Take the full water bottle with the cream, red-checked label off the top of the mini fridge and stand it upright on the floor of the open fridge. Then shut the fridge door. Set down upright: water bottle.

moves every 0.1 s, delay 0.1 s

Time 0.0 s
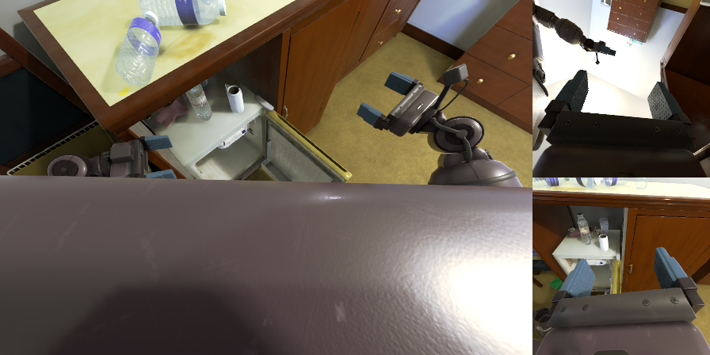C569 R567586337432509573570479568094e617603222 L443600302594519530468511594094e386600203

hold
L501504498502500502500
L502509495505500506500
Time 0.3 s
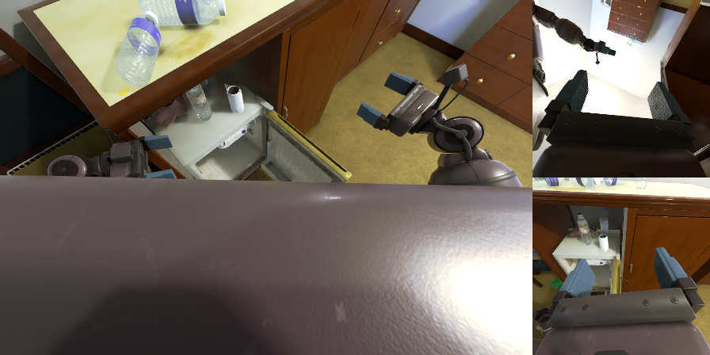C569 R567586337432509573570479568094e617603222 L443600302594519530468511594094e386600204

L504515492508500510500
L504519491510499513500
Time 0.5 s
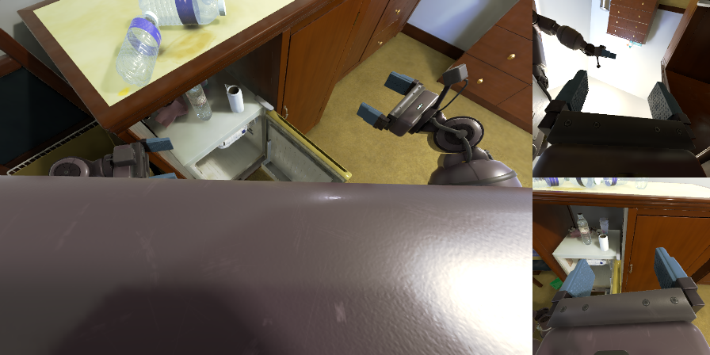C569 R567586337432509573570479568094e617603222 L444603301592523531467505594094e387599202

L504521492511499515500
L504522494512500516500
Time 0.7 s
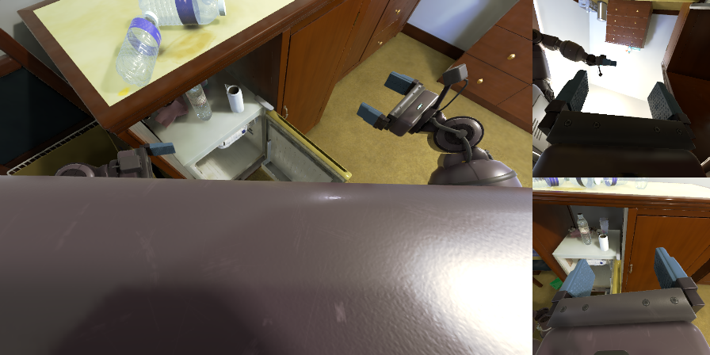C569 R567586337432509573570479568094e617603222 L445608299589531534467492594094e388598198

L504522496512500516500
L504522498512499516500
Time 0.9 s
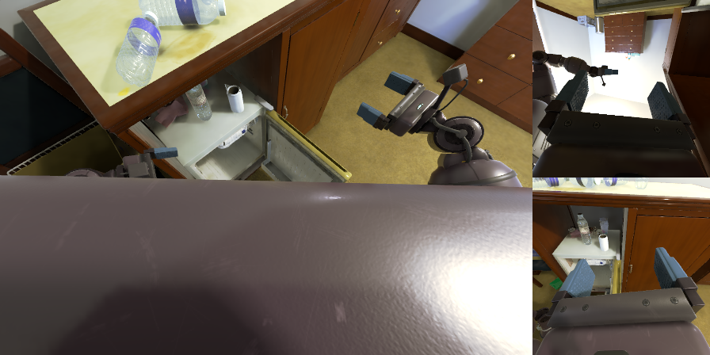C569 R567586337432509573570479568094e617603222 L445611298586536536468483593094e388598197

L503521500512499516500
L502521502512500516500
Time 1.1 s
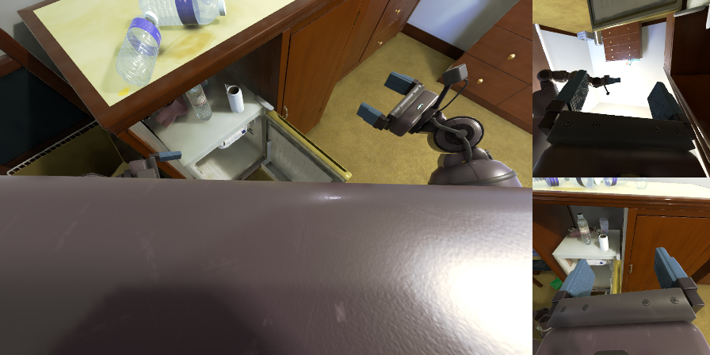C569 R567586337432509573570479568094e617603222 L446617298580544541471468590094e390598195

L502520505511500517500
L502519507511499517500
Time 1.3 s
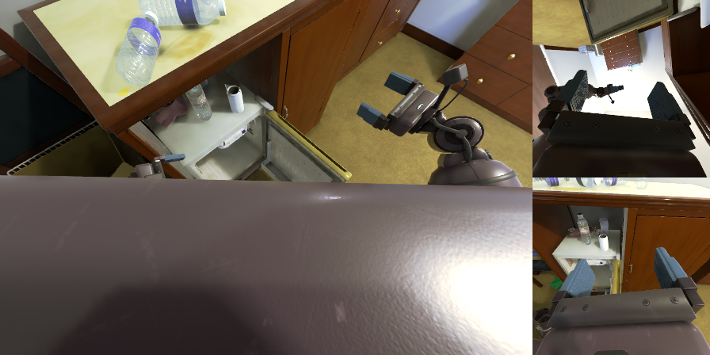C569 R567586337432509573570479568094e617603222 L447620298576548544475460588094e390598194

L502518509511499517500
L501518510510500517500
